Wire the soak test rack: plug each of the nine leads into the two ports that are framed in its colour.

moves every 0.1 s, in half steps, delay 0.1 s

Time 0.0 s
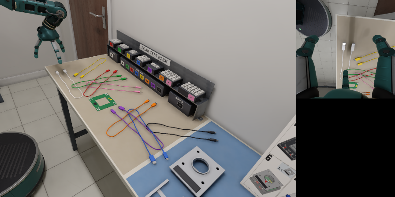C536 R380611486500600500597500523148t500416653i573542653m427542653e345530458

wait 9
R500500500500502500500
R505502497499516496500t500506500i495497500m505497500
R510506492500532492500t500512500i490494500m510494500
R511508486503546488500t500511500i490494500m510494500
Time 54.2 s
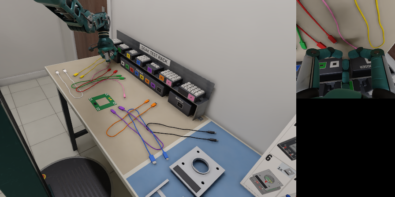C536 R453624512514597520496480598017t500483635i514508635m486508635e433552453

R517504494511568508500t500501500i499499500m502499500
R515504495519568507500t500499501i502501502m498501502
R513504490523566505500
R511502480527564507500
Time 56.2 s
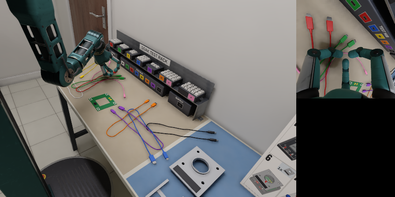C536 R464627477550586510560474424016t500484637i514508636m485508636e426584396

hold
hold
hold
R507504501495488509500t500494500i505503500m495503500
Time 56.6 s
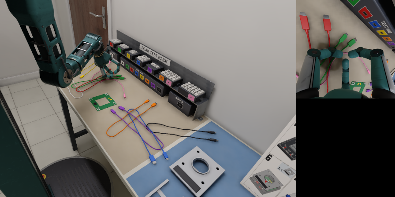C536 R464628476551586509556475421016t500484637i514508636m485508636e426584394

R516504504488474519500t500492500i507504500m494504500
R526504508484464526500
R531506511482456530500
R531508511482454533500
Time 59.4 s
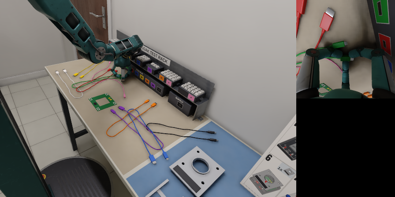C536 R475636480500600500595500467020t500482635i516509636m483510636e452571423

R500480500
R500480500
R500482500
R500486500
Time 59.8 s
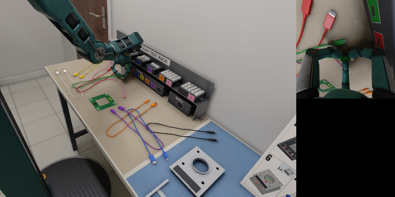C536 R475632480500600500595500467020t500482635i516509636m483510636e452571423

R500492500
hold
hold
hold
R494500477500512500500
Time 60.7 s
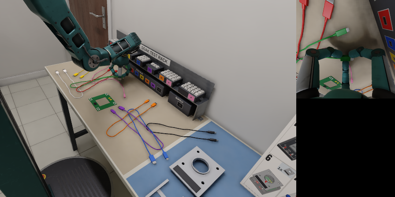C536 R473631471500600500588500452020t500482635i516509636m483510636e446577413

R478506416500544500500i494497496m507497496
R482510435500536500500i494497496m507497496
R488514458500524500500i494497496m508498496
R494518480i493497496m508498496
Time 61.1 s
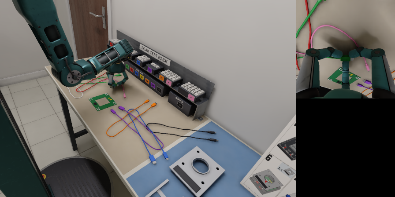C536 R468633454500600500568500427020t500482635i516509636m483510636e433583396

R500520494499502499500i493497496m508498496
R500514500i493497496m508498496
R500506500i493497496m508498496
Rt500503499i493498496m508498496
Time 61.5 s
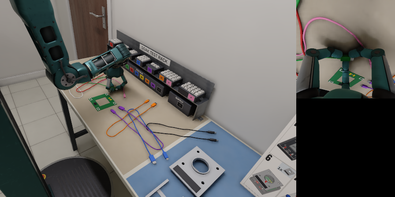C536 R467636451500600499565499424020t500482635i515509636m483510636e431584393

Ri493498496m508498496
Ri495498497m506498497
Rt500501499i498499499m502499499
Rt500500499i501500500m499500500
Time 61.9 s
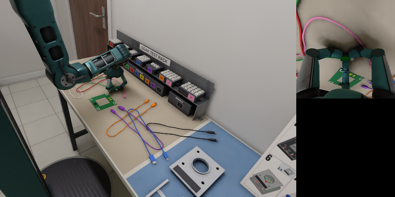C536 R467636451500600499565499424020t500482636i515509636m483510636e431584393

Rt500499500i501501500m499501500
Rt500498500i502501500m498501500
Rt500497500i503501500m498501500
Rt500496500i503502500m498501500
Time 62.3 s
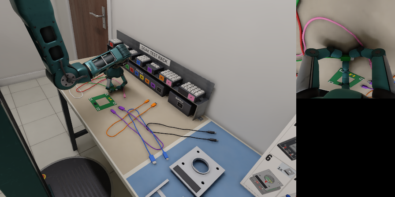C536 R468636451500600499565499424024t500480636i517510636m482511636e431584393

Ri503502500
hold
hold
Rt500499501
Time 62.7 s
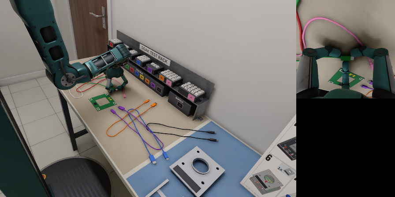C536 R468636451500600499565499424030t500477636i520512636m480512636e431584393

R500496500
R500492500
R500484500m499500500
R500480500
R500478500
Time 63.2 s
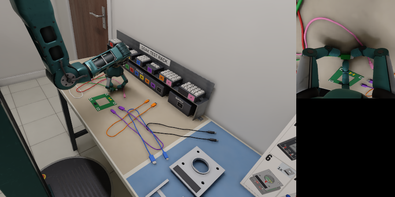C536 R467634451500600500565499424031t500476637i520512636m480512636e431584393

R500478500
R500486500
hold
hold
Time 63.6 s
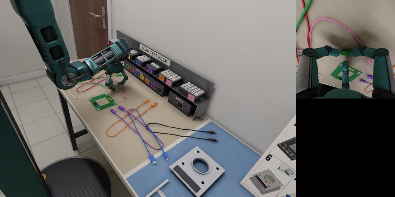C536 R468630452501600500565499424032t500476637i520512636m479512636e431584394

R495484517504490498500t500503500i498499500m502499500
R489468537508480494500t500506500i496498500m504498500
R484464560513466490500m504498500
R479470577515454487500t500504500i496498500m504497500
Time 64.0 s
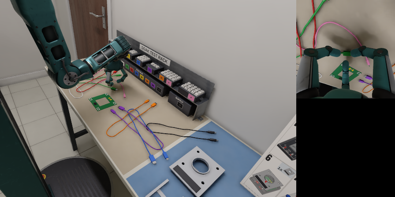C536 R467627455502600503570500429027t500479637i519511636m481511636e432583395

R476484585517448486500t500500499i499499499m502499499
R478494590520446485500t500502498i496498498m504498498
R476498591521444484500t500499500i499500500m501500500
R476498591521444484500t500501499i498499499m502499499
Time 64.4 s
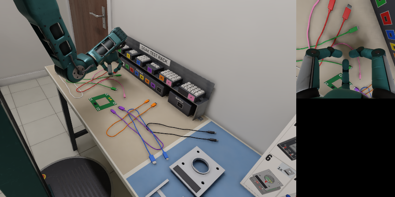C536 R462623474510598517591498459019t500482636i515509635m485509636e436581404

R476498591520446485500t500501501i500500501m500500501
R479498591520446485500t500501500i499499500m501499500
R479498591521444484500t500502499i496498498m504498498
R479498588521446484500t500501500i499500500m501500500
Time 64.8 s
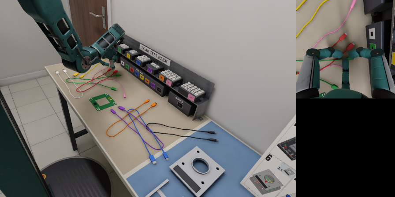C536 R457622494510593535599490499017t500483636i514508636m486508636e439578416

R480498578518452487500t500500501i501501501m499501501
R483500567514458488500i502501502
R487500551511468491500
R492502534508478494500
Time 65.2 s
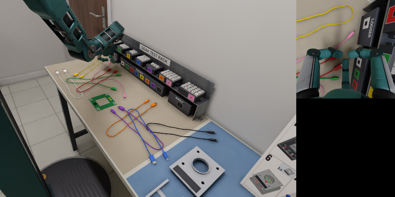C536 R453622512504587550592477533016t500483636i514508636m486508636e441571428

R496500518
hold
R500500500500500500500
R500500497
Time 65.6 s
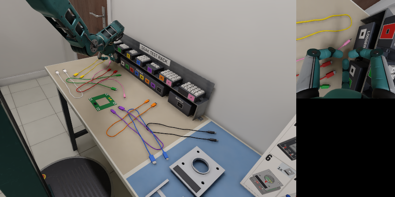C536 R451622517501585553587474541016t500483636i514508636m486508636e442568432

R501502499
R501510499e500510497
R500522500e499524499
R500532500e499534499
R500526500e500528500
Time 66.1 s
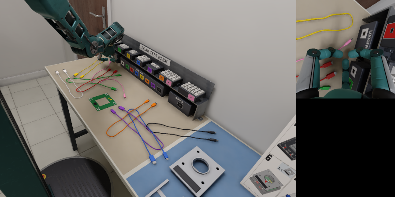C536 R451625517501585553588474541016t500483636i514508636m486508636e442571432

R500512500
hold
hold
R499504510
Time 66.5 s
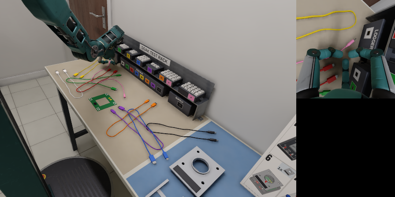C536 R451628517501585553588474541016t500483636i514508636m486508636e442574432

R498508520501500499500
R495512534
R494516538
R495518531
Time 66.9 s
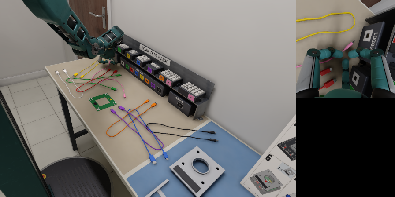C536 R451630521501584554587473541016t500483636i514508636m486508636e442572436

R498518517
R499516507
R500514500
R500508500
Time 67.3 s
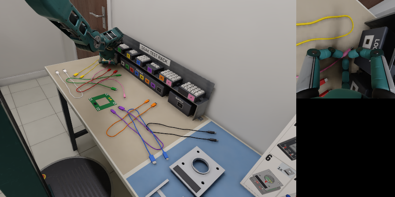C536 R450634526501584554587473541016t500483636i514508636m486508636e443567441

hold
hold
R500504500t500503500i498499500m502499501
R500506500501500501500t500505500i496498500m504498501
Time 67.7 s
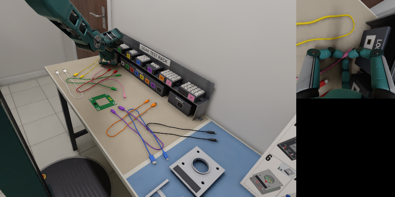C536 R450635526502584554587473541016t500483636i514508636m486508636e443567441

Rt500505500i496498500
Rt500505500i496497500m504498500
Rt500504500i496497500m505497500
Rt500504500i496497500
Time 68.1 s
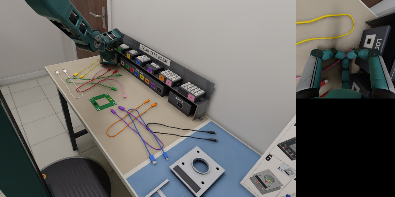C536 R450635525502584554587472540006t500490637i510506637m490506637e443567441

Rt500501499i498499499m502499498
Rt500504496i496498496m506496494
Rt500507493i493496494m510494490
R499504499t500508493
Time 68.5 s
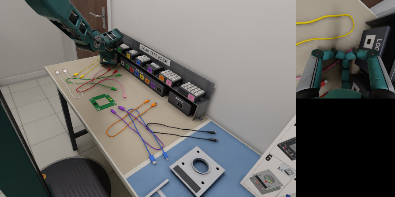C536 R450635526501584554587472540002t500490637i506504634m491505637e443567441

R499496499i492496495m510494492
R499488499t500508495
R500478500t500507496i494497497m509495494
R501476499t500506497i496498498m507496495
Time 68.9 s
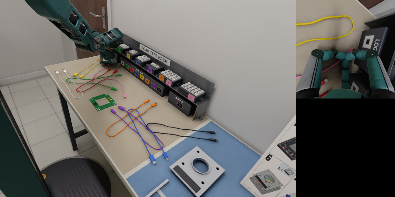C536 R450633526501584554587473540001t500491636i506503634m491505636e443568441

R500478500t500506496i495497497m508496494
R500484500
hold
hold
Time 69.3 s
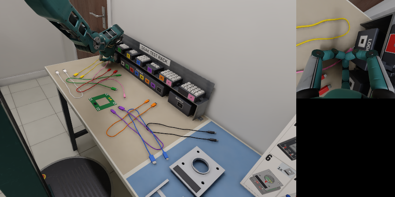C536 R450629526501584554587473540001t500491637i506503634m491505637e443568440

hold
R494482480500510500500
R485462458500520500500
R478448440500528500500t500507495
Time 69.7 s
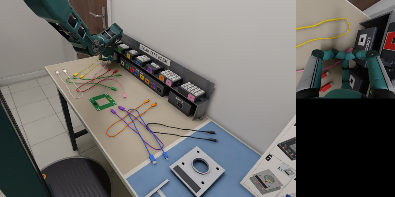C536 R449626523504584554589473536001t500491637i506503634m491505637e442571438

R476440430500534500500t500508494i493496495m510494492
R484446424499542501500i492495494m511494491
R498458424499548501500
R511472428499550501500t500509494
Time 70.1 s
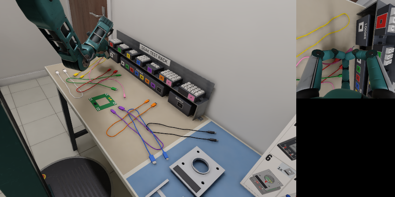C536 R446615507518584551596473510001t500491637i505503634m491505637e435581422

R518480432500552500500
R521482434500552500500
R521482434500550500500t500507495i493496496m509495493
R523486436499550499500t500506496i495497497m508495494
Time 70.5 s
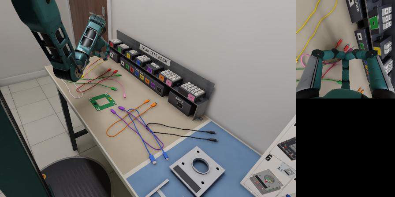C536 R451610492535585540593474473000t500491637i505503634m491505637e430587410

R526492439499552499500
R536508448500552500500
R547526457500550500500
R554536461500550500500
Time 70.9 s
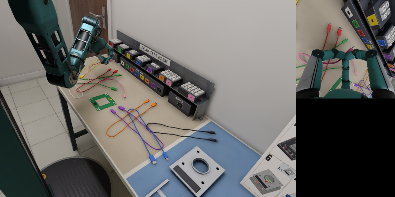C536 R458610479548585524576474441001t500491637i505503635m491505637e428589401

R556540462500550500500t500507495i494497496m509495493
R559542462500550500500i495497496
R561544462499546499500i494496495
R570550465500532497500t500508494i493496494m510494492
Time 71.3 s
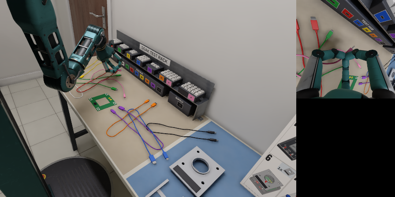C536 R470619470552585505549474417000t500491637i505503635m491505637e427589396

R577554469500518497500t500509494i492495494m511494491
R565550476501510499500
R546540483501506499500
R524532492
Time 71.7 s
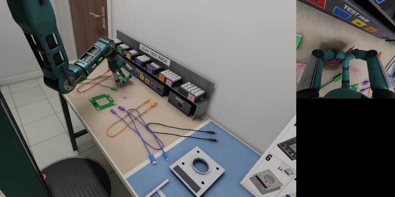C536 R485630464553585497537474411000t500491637i505503635m491505637e428590394

R507526498t500508494i493496495m510494492
R500516500t500507495i495497496m508495493
hold
hold
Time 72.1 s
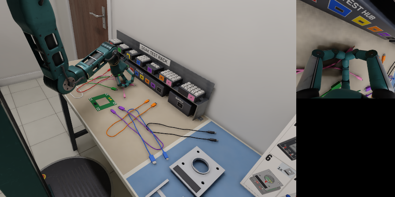C536 R487634463554584497536474411000t500491637i505503635m491505637e428590394

hold
Rt500504496i497499497m506497495
Rt500498498i504502500m500500498
Rt500493499i508505501m495503499
Rt500493500i509505502m494503500
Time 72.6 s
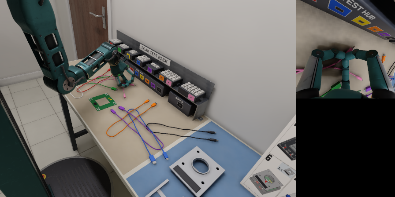C536 R487634463554584497536474411001t500490636i506503634m491505637e428590394

hold
Rm497502501
hold
hold
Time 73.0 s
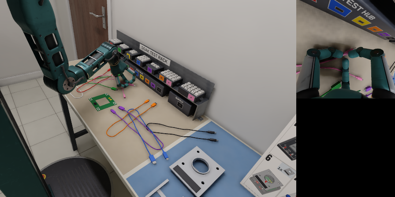C536 R487634463554584497536474411016t500483636i514508636m487508636e428590394

R500498500m498501500
R500494500
R500484500
R500476500m501500500
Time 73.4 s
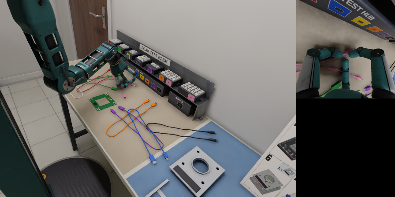C536 R487634463554584497536474411018t500483636i515509636m485509636e428590394

R500478500
R500484500
R500490500
hold
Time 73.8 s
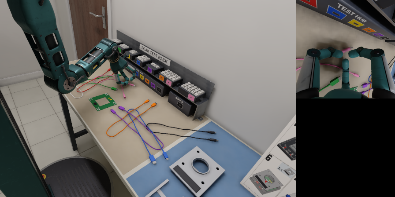C536 R487629463554584497536474411017t500483636i515509636m485508636e428590394

hold
hold
R479482502500486500500
R456464502500470500500
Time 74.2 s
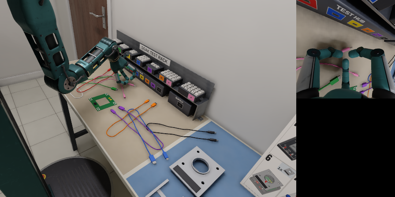C536 R487629463554584498537474411017t500483636i515509636m486508636e428590394

R428464503501452499500
R408476503503438497500
R400488503503430497500
R400496506503428497500
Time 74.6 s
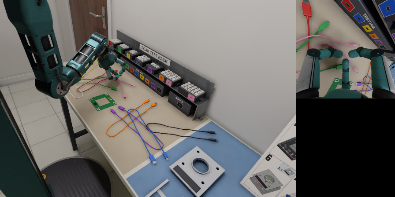C536 R470622465552583520568474432017t500483636i515509636m486508636e424590387

R401500508504430498500
R398502508503430500500
R398506508501428499500
R400508506501428499500
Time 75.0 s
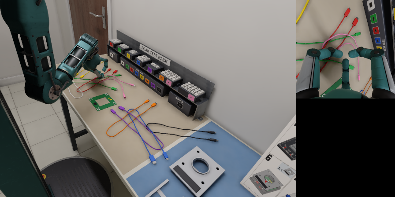C536 R447622467536582545593473475017t500483636i515509636m486508636e420590378

R401508508501428499500
R401510508503428500500
R401510511503430500500
R401510511503430497500
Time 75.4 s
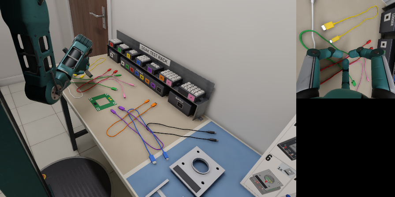C536 R425624469508580559592471526017t500483636i515509636m486508636e421590377

R401508511503428497500
R404508510501430499500
R414508509501438499500
R428510509501448499500
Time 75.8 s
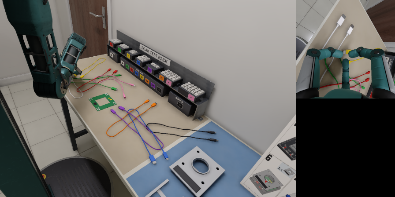C536 R403625471479579558567468567017t500483636i515509636m486508636e423590385

R446512507500460500500
R462512505500472500500
R479508502500486500500
hold
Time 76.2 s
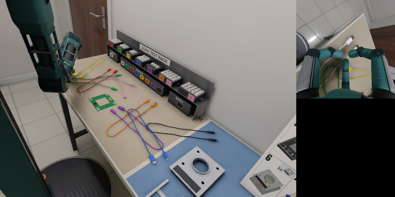C536 R391628472465579551546467583017t500483636i515509636m486508636e423590393

hold
hold
hold
R493504504499500504500
R486506509496500507500
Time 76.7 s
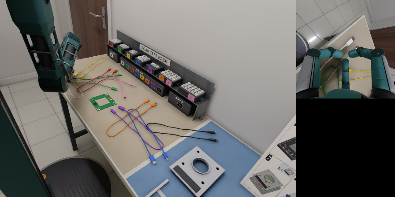C536 R391628472465579550546468583017t500483636i515509636m486508636e423590393

R478508515493500510500
R472510518490498513500
R471512516489498512500
R476510513490500510500
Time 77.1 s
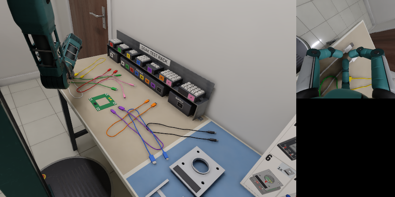C536 R386630475458578546548476585017t500483636i515509636m486508636e423589398

R487512507
R497516503
R503512503
R504504507
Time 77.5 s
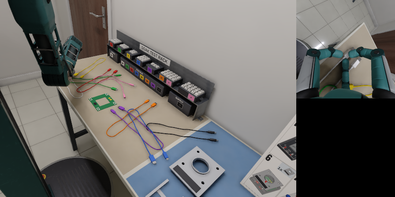C536 R383633477455578543548481585017t500483636i515509636m486508636e422589401

R507504510503500494500
R507506510504498490500
R503508506507498487500m498501502
R497508500507500484500m497502502
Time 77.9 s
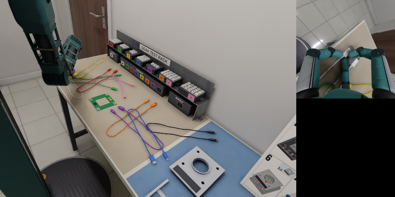C536 R384634478459580544547476585016t500483636i515509636m488507635e422589402

R497506497505500489500m496502503
hold
hold
Rt500503500i498499500m501500501
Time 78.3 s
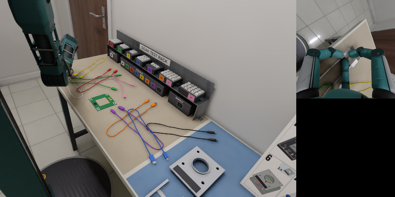C536 R384634478464581547545470584016t500483636i515509636m487508636e421589401

R500506500t500505500i496498500m503498500
Rm504498500
Rt500504500i496498500m504498500
Rt500504500i496498500m504498500
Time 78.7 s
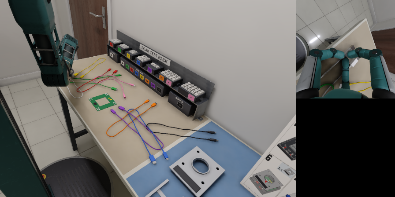C536 R385634478465581547545470584009t500488636i512507636m489506636e421589401

Rt500504500i496498500m504498500
R499504499t500499500i498499500m499500500
Rt500502497i497498497m504498496
Rt500505495i493496494m508496493
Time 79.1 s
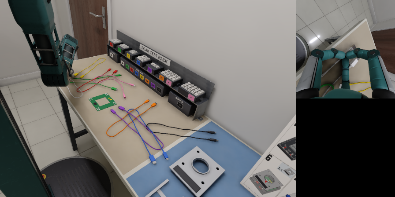C536 R384634478465581547545470584005t500489637i509505637m491505637e421589401

Rt500508494i491495493m510494492
R499496499
R499486499t500507496
R500478500t500506497i495497497m508495495
